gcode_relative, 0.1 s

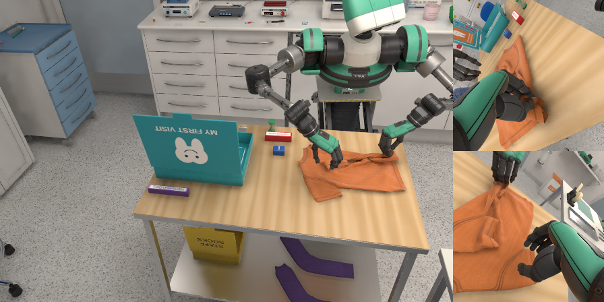R 602 -195 895, 1 1 -100, 22 98 1, 34, tips 15 22 124, 21 71 125, 4 71 125, -12 72 122, -28 73 110. L 484 61 842, 19 -3 -98, 14 99 0, 0, tips 17 -49 120, 21 -62 126, 3 -54 125, -12 -50 122, -27 -52 110. Base. Camera 1619 -419 1739, -78 -9 -62, -7 100 -6

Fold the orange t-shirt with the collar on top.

T1 G91 G1 X0.0 Y0.0 Z0.0 A0.0 B0.0 C0.0 S34.0
T2 G91 G1 X2.8 Y0.1 Z3.5 A0.5 B3.1 C0.0 S0.0
